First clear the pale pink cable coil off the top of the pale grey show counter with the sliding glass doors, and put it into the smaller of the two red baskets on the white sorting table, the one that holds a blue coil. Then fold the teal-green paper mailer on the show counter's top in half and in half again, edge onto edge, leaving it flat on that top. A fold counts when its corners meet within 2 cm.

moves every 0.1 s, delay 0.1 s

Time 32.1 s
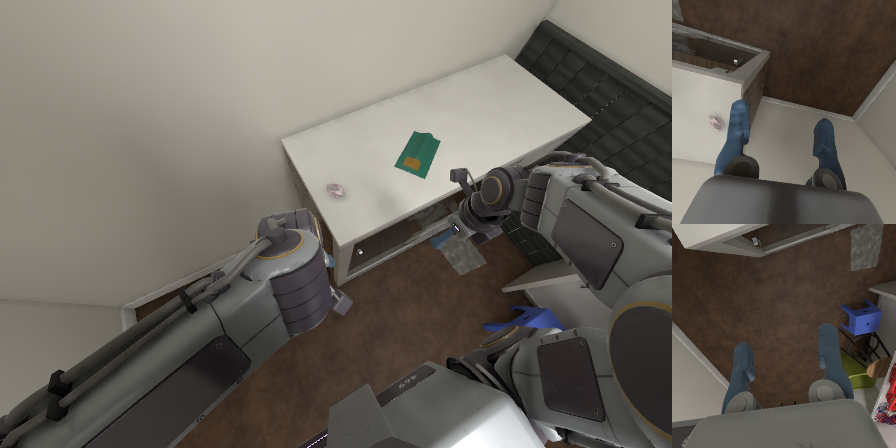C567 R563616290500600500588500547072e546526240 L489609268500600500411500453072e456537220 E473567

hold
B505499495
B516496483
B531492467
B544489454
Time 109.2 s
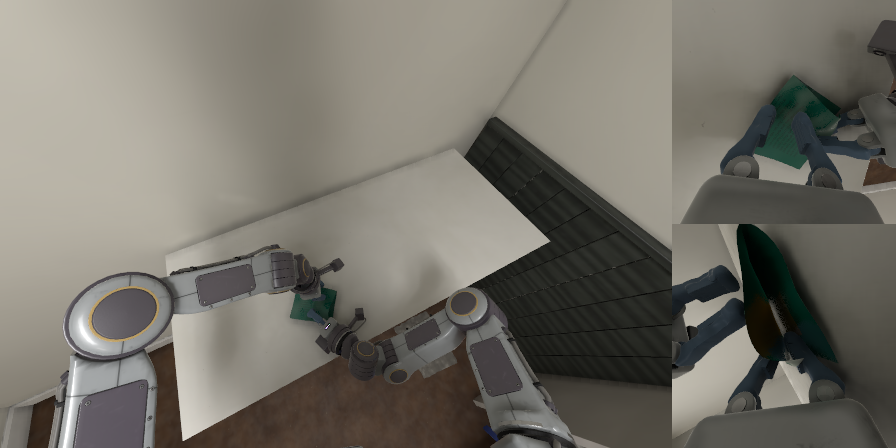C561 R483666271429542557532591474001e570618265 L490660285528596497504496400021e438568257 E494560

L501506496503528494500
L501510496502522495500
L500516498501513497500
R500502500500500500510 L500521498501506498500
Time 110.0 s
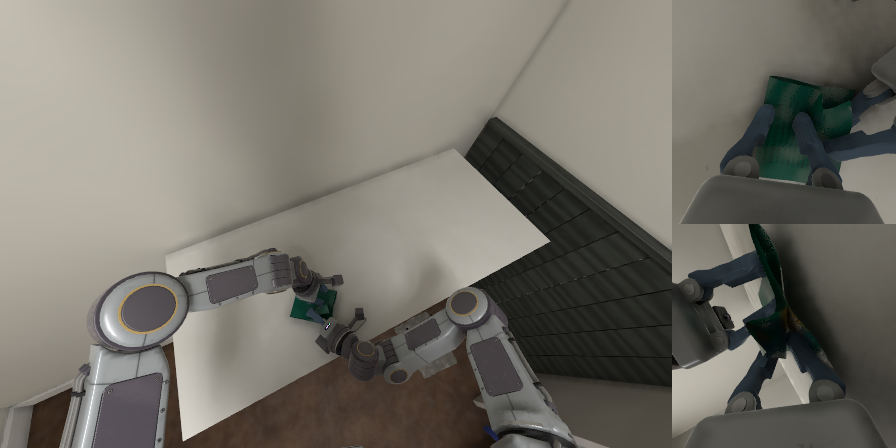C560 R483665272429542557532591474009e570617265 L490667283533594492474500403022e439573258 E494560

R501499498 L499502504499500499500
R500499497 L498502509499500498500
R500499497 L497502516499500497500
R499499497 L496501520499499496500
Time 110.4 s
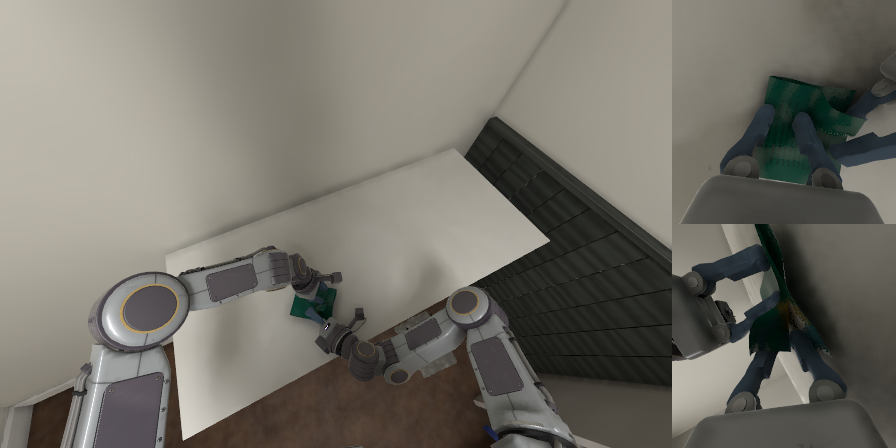C561 R483664271429542557532591474014e570617265 L490667285535593490474500403022e439573258 E494560

R499498497 L494501523499498495500
L493501525499495493500
R499499498 L491501527499492493500
R500499498499500500500 L489501528498488492500
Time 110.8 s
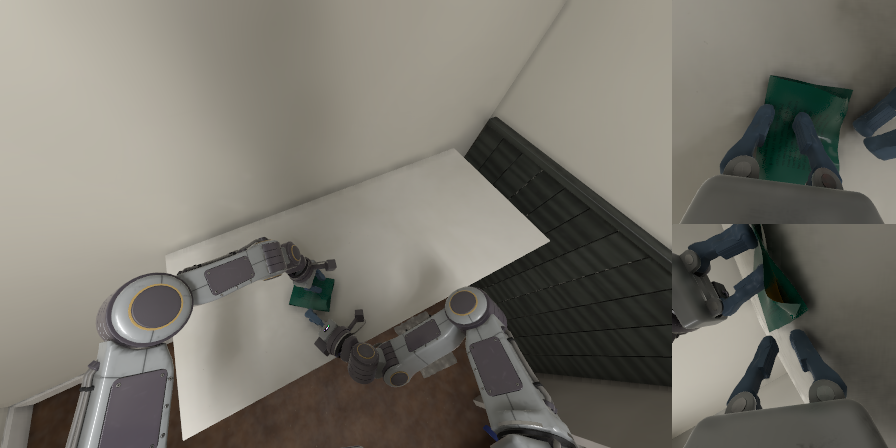C561 R482663270429542557532591473014e569617265 L487667294542590491478500402022e437578259 E494560

R502497499497501502500 L488501527499484492500
R504496502493503506505e511499498 L486501525499481492500
R506494504489504510500e517497497 L484502523500478492500
R509492505485506514511 L483502521500476491500
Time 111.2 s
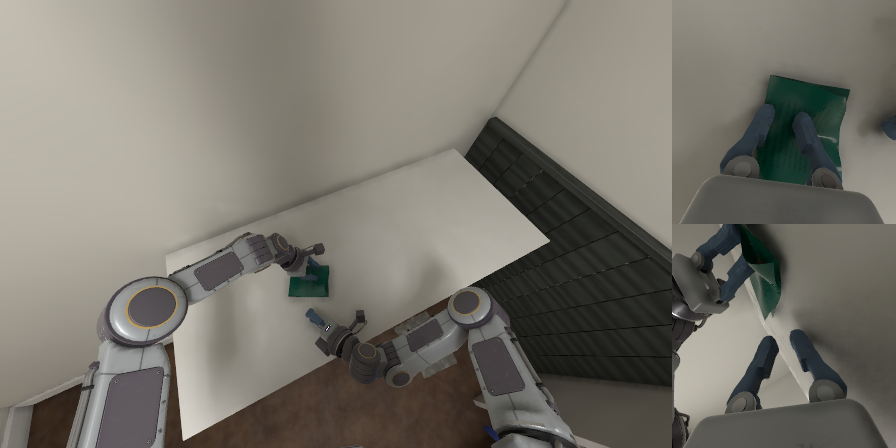C561 R483663270429542556528590468014e571617265 L484667302551586497495500400022e434582258 E494560

R511490507480507518500 L482501518501475491500
R514488509476509521511 L481501516502474492500
R516485512472511525500 L481501513502474492500
R517484513469512528509 L481501511502474492500
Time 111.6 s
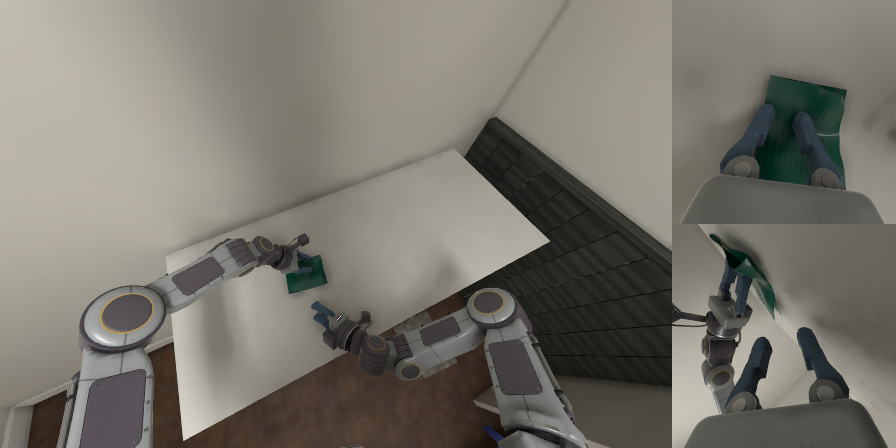C561 R487659273425540553506583445032e579615264 L478667308558580514524500403022e425586256 E494560

R515485514466513530500 L483501508503476493500
R512486515465513531508 L484501505503477494500
R508488516465514532500 L486501504503480495500
R506490517465514532507 L488501502503483495500
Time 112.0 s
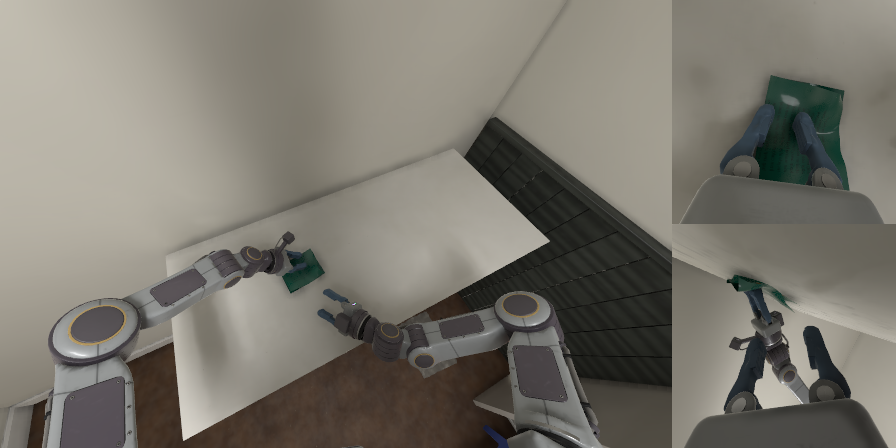C561 R492654278420534550471551419044e589611261 L472667310558575533550500413022e416588251 E494560

R503491517465514532500 L491501501503487496500
R501492518465514532506 L494501501502491497500
R499494518465514531500
R498495518465513531505e500513494 L498502500
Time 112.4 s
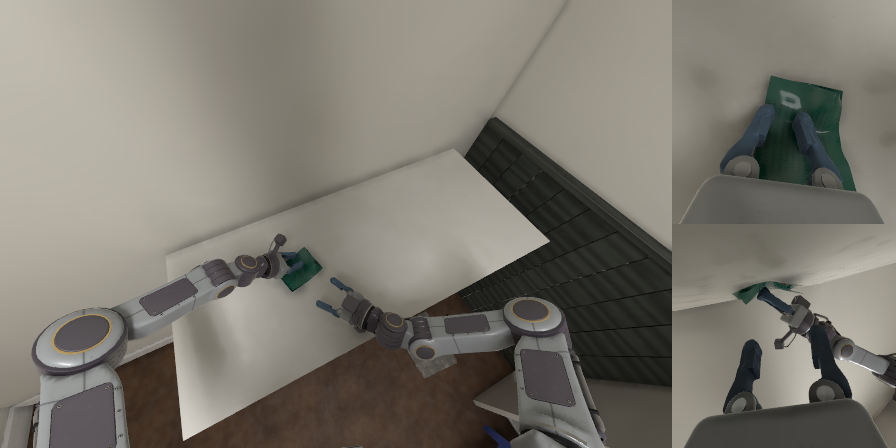C561 R493651284418525551447498415055e592611259 L469667311556571543561500421022e411590248 E494560

R497496518465513531500
R497496518466513531504 L499502500500499500500
R496497517469513528500
R497497515472511525500
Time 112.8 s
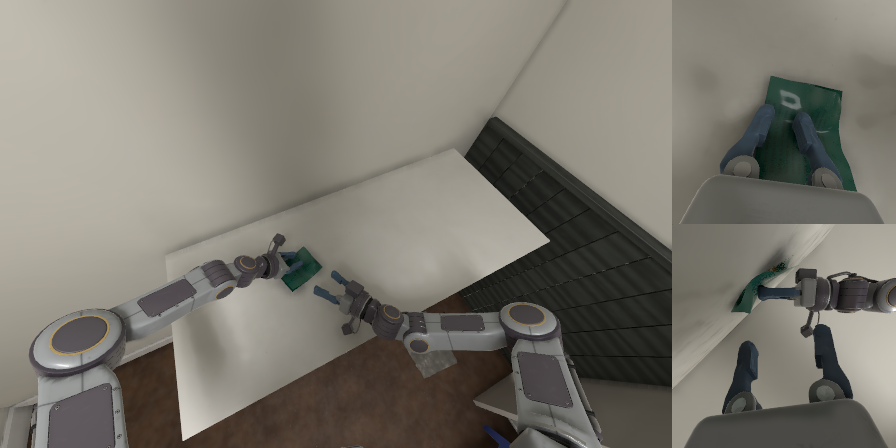C561 R492649290418517555445446436063e592615257 L469667311556571544562500422022e410590248 E494560

R497497513476509521500
R498498511480508518504
R498499508485506514500
R499499506489505510500
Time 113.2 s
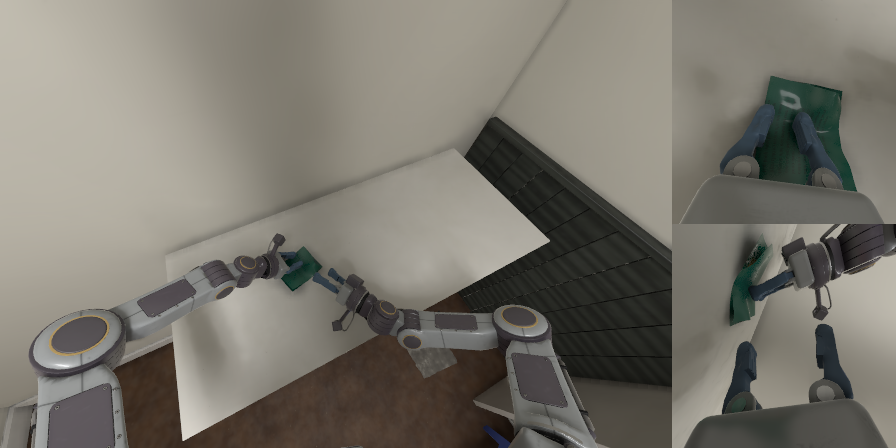C561 R491648295421514560457419461067e590619257 L469667311555570544562500422022e410590247 E494560

hold
hold
hold
hold
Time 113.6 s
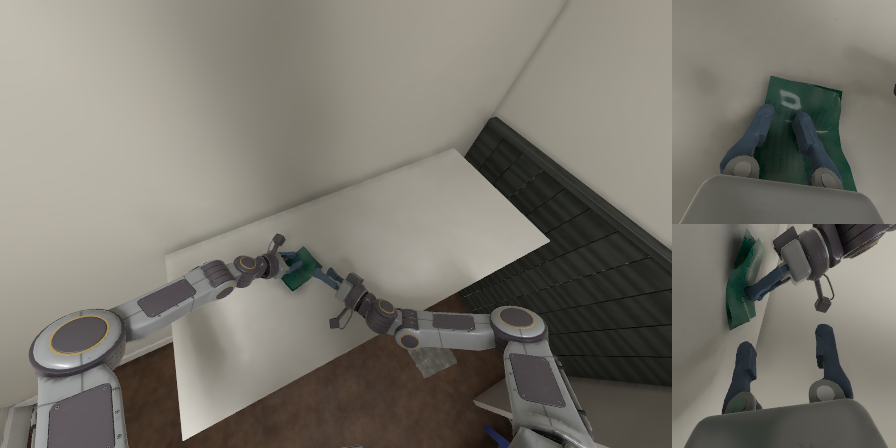C561 R490648296422513561461414468066e589620256 L469667311556570544562500422022e410590247 E494560

B497500496
B490500486
B480499472
R502501498499500500500 L502502497 B471500457
B463500445
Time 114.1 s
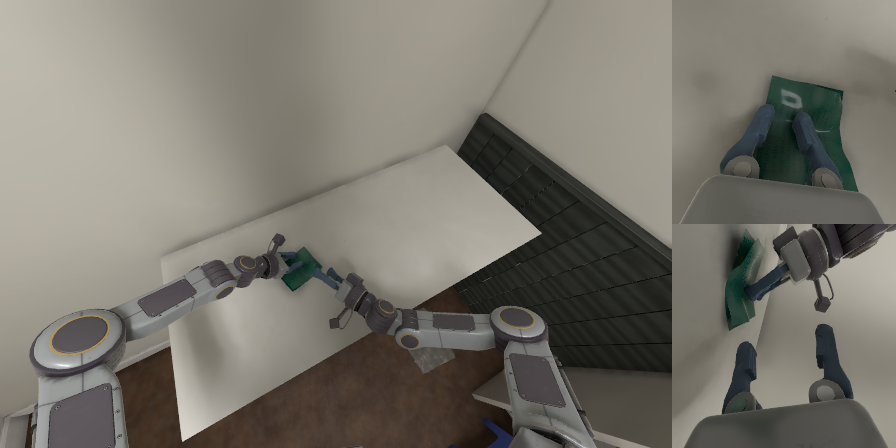C560 R496650295424513564460414469066e595622249 L474669311557571543560500420022e416593249 E494560

B457501436
B453501431
B452502429
B453502431
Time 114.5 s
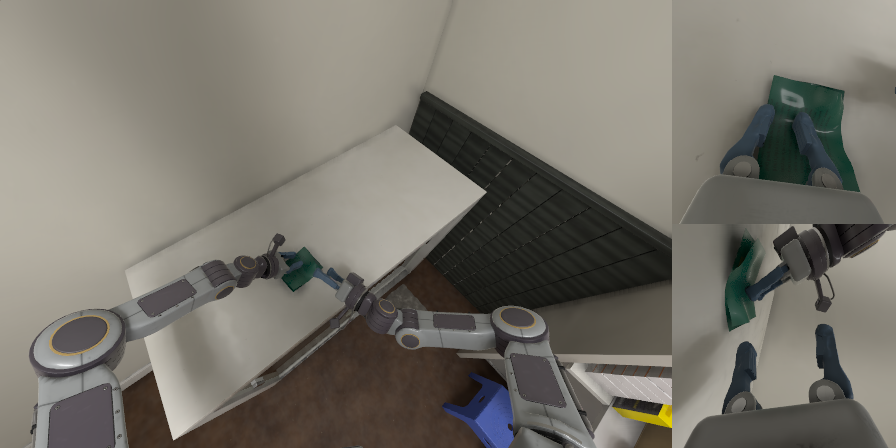C560 R494650294425513564460413471066e591622250 L473669310557571542559500419022e412593249 E494560

B456501435
B461501443
B469501454
B478500467
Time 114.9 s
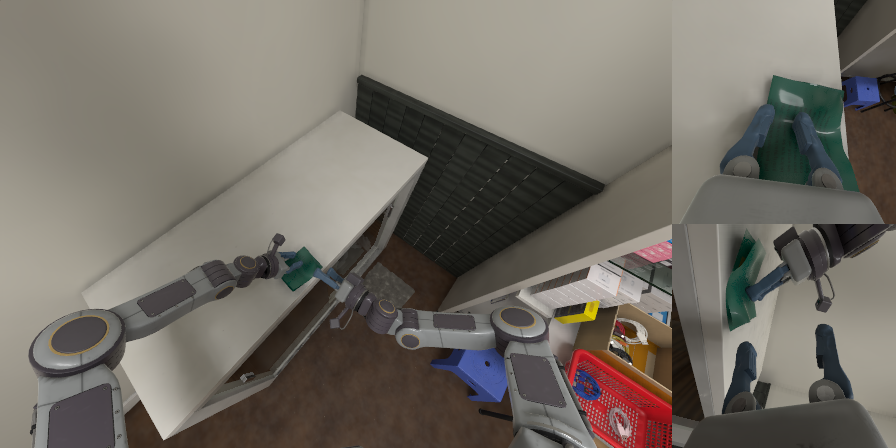C560 R494649297424513564460413470067e591621254 L473668313557570542560500420022e412591251 E494560

B488500482
hold
hold
R499500500
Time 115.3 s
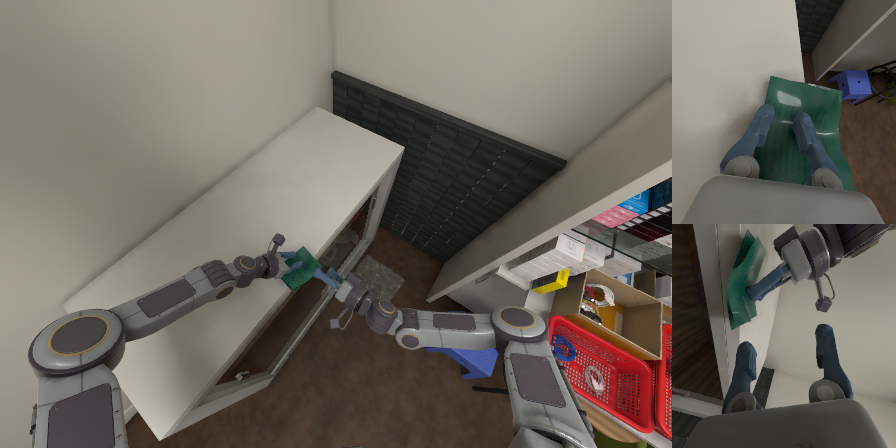C560 R489649300422513562461413469066e588621260 L468668315556570544562500422022e409591252 E494560

hold
hold
hold
R500510502495500499497 L500500500500500500500
R499520504490501499494
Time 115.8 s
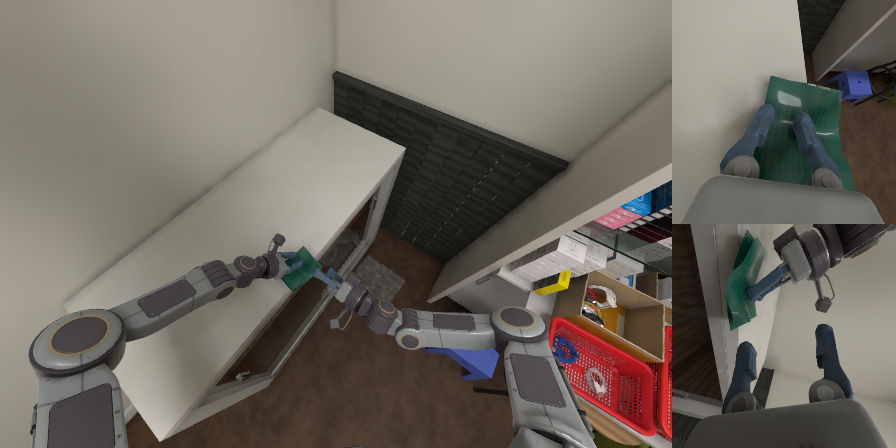C560 R489649300422513562461413469066e588621260 L468668315556570544562500422022e409591252 E494560

R499532507485502498500
R497538509482502497494
R491534515484502497500
R484525520487502497494
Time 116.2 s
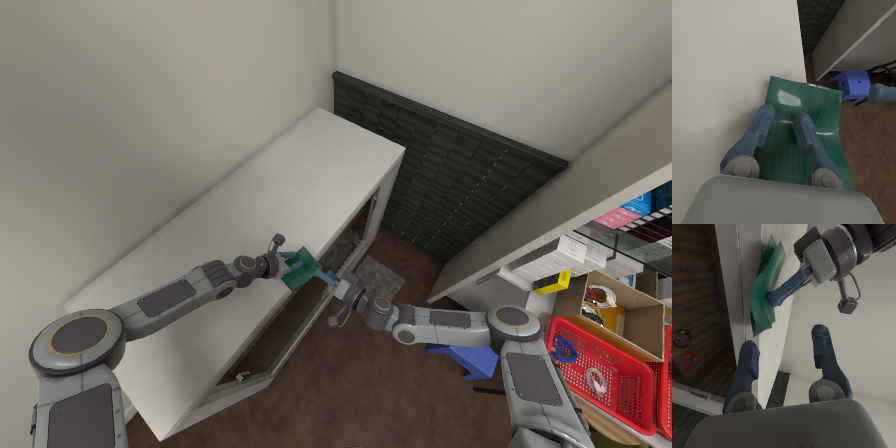C560 R488660303424526560458410485055e584622261 L468668315556570544562500422022e409591252 E494560

R479515522492502497500
R479508520495501497463
R486503514
R493501507
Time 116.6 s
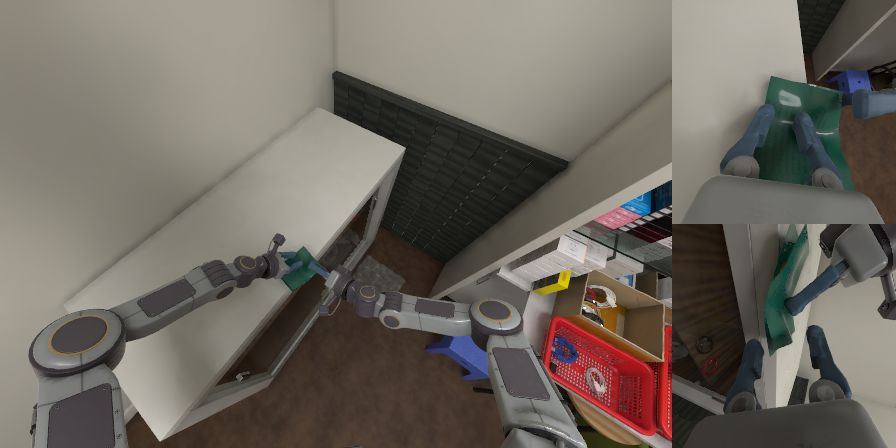C560 R482665309426533558456411494046e578622264 L468668315556570544562500422022e409591252 E494560

hold
hold
hold
hold
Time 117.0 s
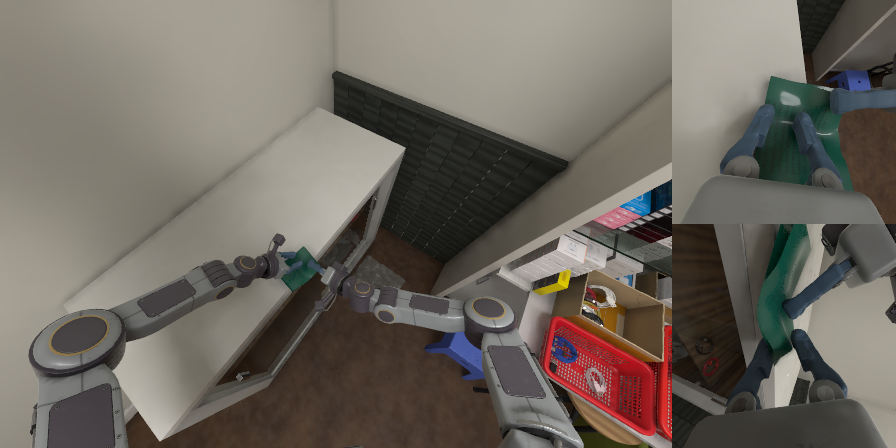C560 R481665311426534558455411495014e575622265 L468668315556570544562500422022e409591252 E494560

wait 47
R499500501
hold
hold
hold
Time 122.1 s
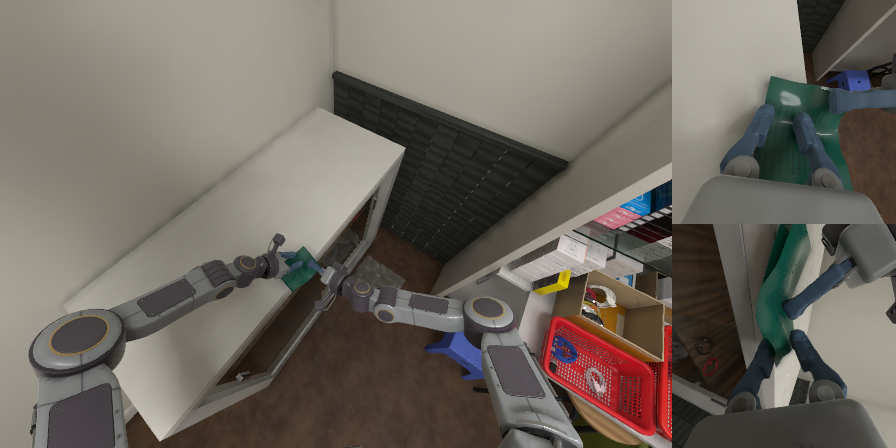C560 R480665311426534558455411495014e575622265 L468668315556570544562500422022e409591252 E494560

hold
R500500500500500500493
R500500500500500500493
R500500500500500500493
R500500500500500500495
hold
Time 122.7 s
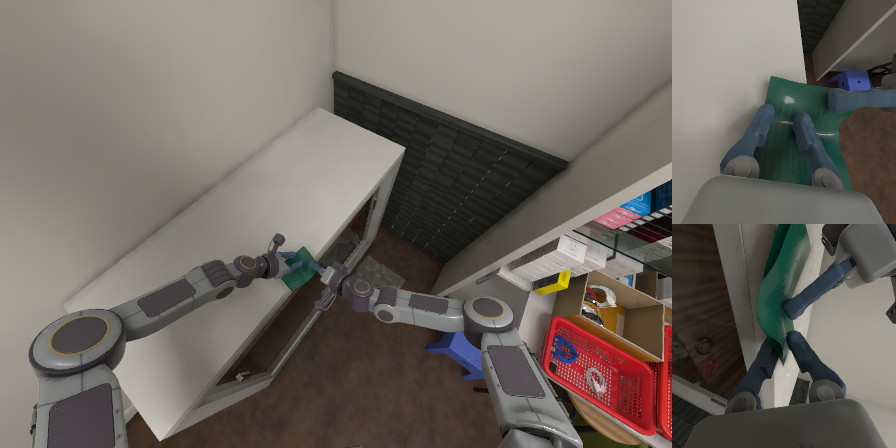C560 R480665311426534558455411495004e575622265 L468668315556570544562500422022e409591252 E494560

hold
hold
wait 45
R499500501504499498500 L498500500501500499500
R496499501509497496500 L496500501
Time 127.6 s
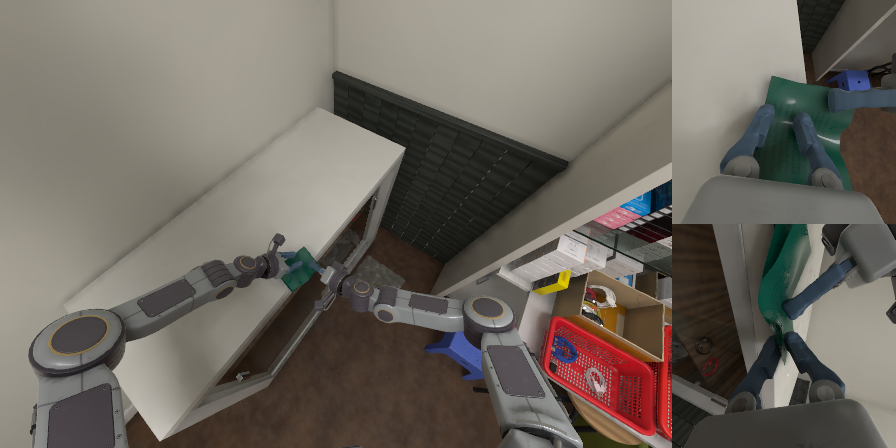C560 R480665311426534558455411495002e575622265 L468667315556570544562500422022e409591252 E494560

R492498502516494492500 L493501502502499498500
R489497503521492490500 L490501504502498497500
R485497505524491488500 L487500505503498496500
R483497505526490487500 L484500506503498496500
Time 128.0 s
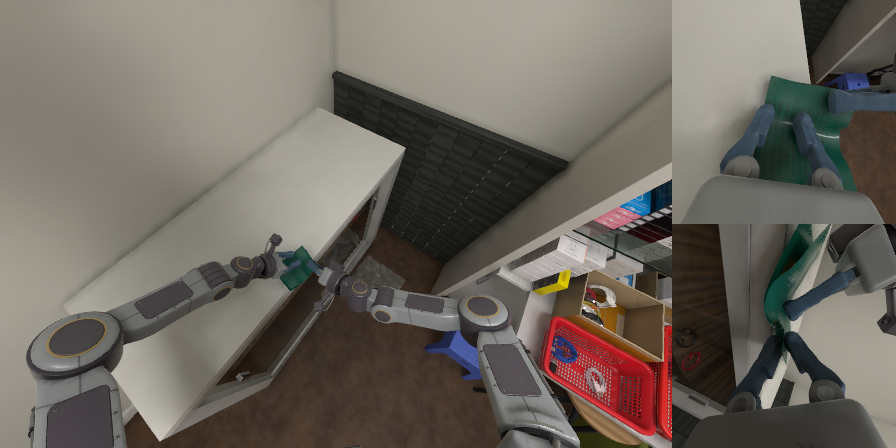C560 R478665312425531559449417479002e572621266 L466667316557568546563500422022e407592251 E494560

R480497505527490486500 L482500507504498496500
R479497505527490485500 L481501507504497495500
R478496505526492483500 L481501507505497495500
R477496505525493481500 L480501507505497495500
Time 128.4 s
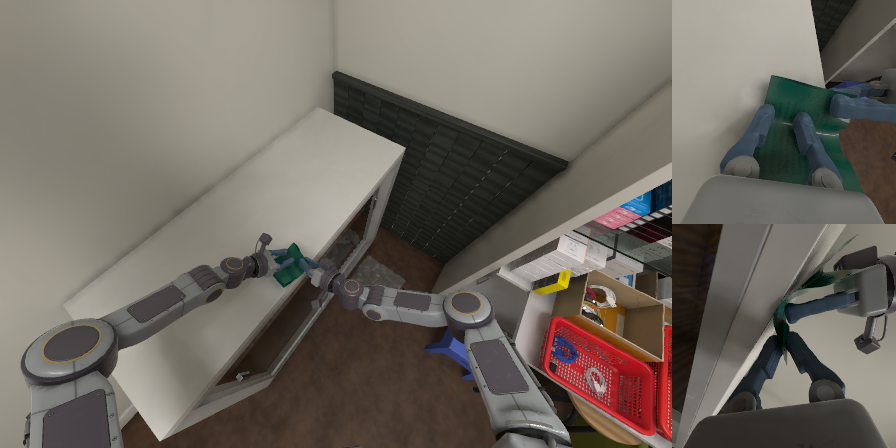C560 R472664313423525558441438448002e565620268 L460667318559563550565500424022e405594248 E494560

R477496504524495480500 L481501507504498495500
R478497503523496479500 L482501507503498496500
R480497502522498480500 L484501506503498497500
R483498501520498481500 L486501505503498497500
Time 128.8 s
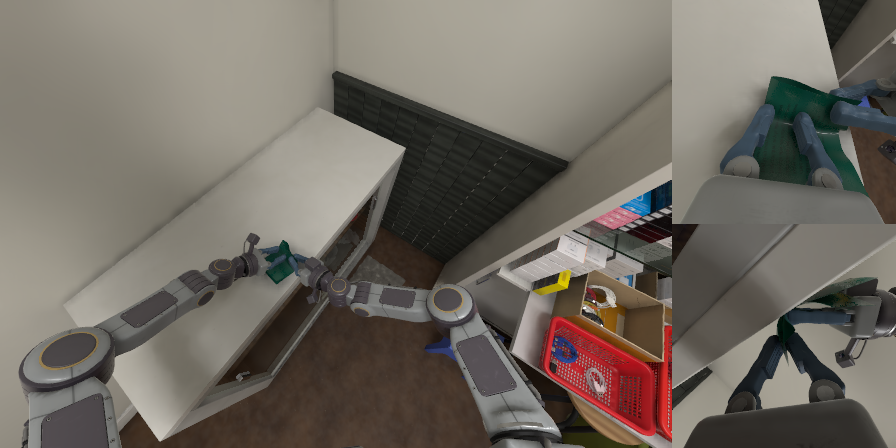C560 R463663315424525561435475429002e554616270 L453667321561557555567500426022e402598246 E494560

R487498500517499484500 L489501504503498497500
R491499499513499488500 L492500502502498498497
R495500499508500492500 L494495499501496499500
R498500499 L493489495500493500490
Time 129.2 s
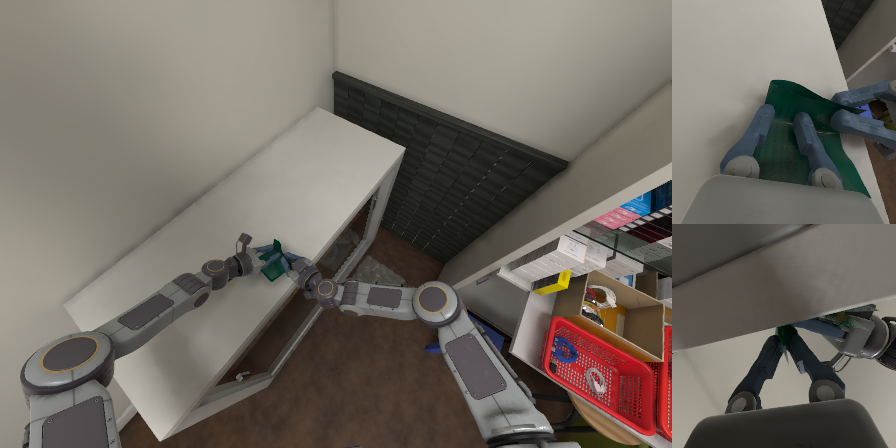C560 R459662315428526564433499425002e549615271 L450667322562553558568500427022e401599245 E494560

L487486487500493500500
R500500500500500500500 L480487479500494500500
L477495476
L480504478
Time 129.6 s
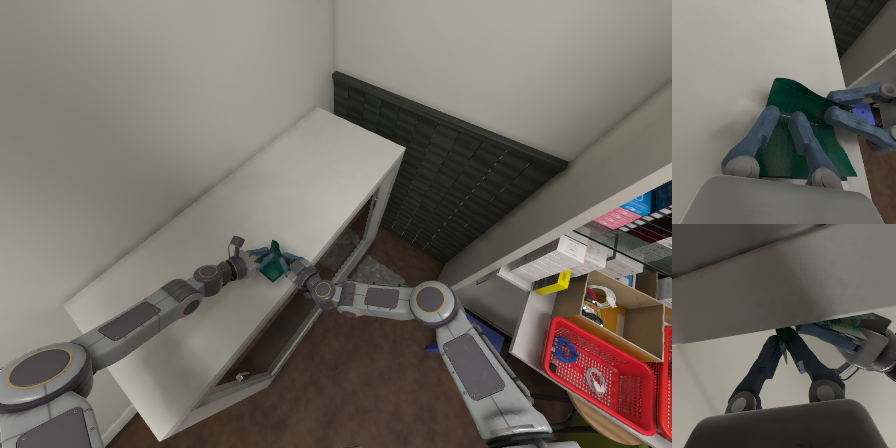C560 R458662315429526565433504425002e548614271 L445663318557553562574500432012e396596239 E494560

L487512485
L492516491
L496513496
hold
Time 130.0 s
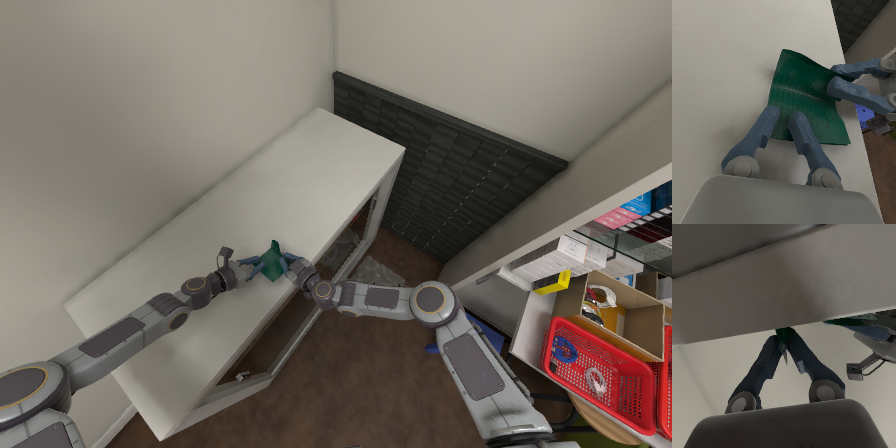C560 R458662315429526565433504425002e548614271 L440666312556553563575500433012e393596235 E494560

hold
hold
R499500499503499497500
R498500498507499494500
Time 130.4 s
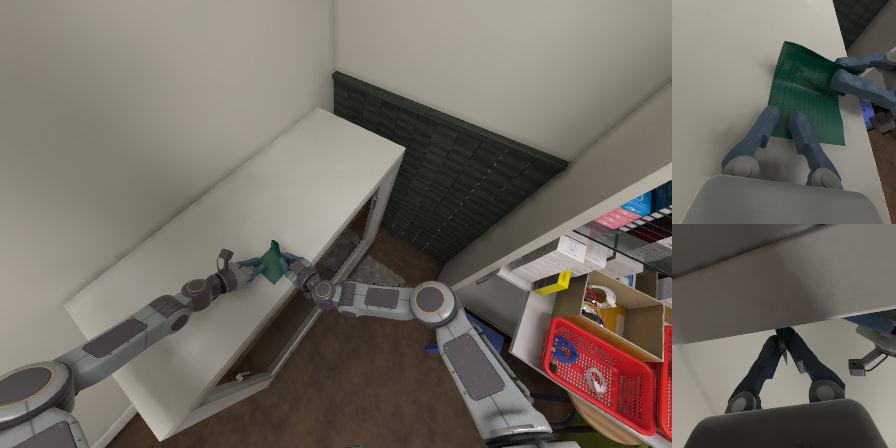C560 R458662315429526565434505425002e548614271 L440667312557553563574500433012e393597235 E494560

R497500497513499489500
R496501497516499486500
R496501496519498483500
R495501495521498481500
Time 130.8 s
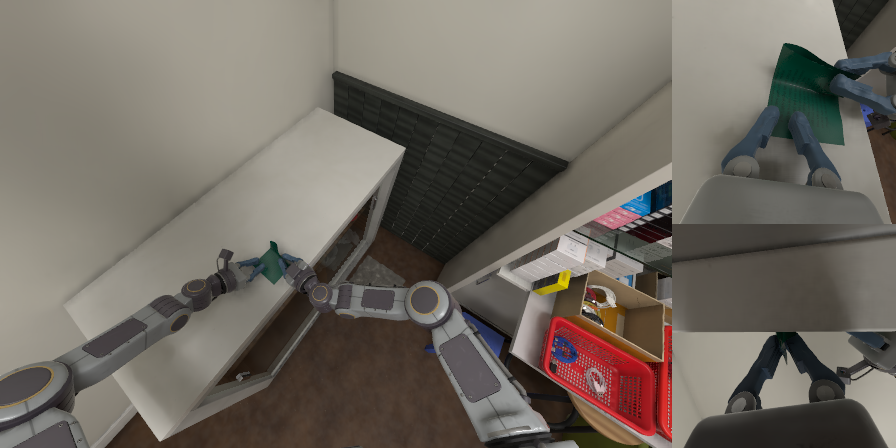C560 R457662314431525568436524427002e546613271 L440667312557553563574500433012e393597235 E494560

R495501496523499480500
R495501496523499480500
R496502496522499479500
R496503495520498478500
